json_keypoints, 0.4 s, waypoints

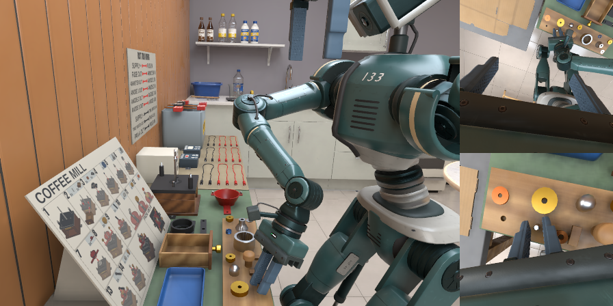R 370 154 793, 43 14 -89, 29 -96 0, 19. L 350 261 1249, 0 0 -100, 0 -100 0, 110. Base. Camera 533 688 1224, -16 -95 -26, -99 16 3
{"right": {"points": [318.6, 138.1, 900.1, 364.5, 173.1, 793.1, 376.1, 135.5, 793.0]}, "left": {"points": [349.8, 261.2, 1368.6, 349.8, 196.2, 1248.6, 349.8, 326.2, 1248.5]}, "base": [0.0, 0.0, 0.000]}

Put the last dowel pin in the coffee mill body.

{"right": {"points": [318.6, 138.1, 900.0, 367.4, 163.8, 793.0, 373.3, 144.7, 792.9]}, "left": {"points": [349.9, 260.9, 1368.3, 350.0, 195.9, 1248.4, 349.9, 325.9, 1248.3]}}
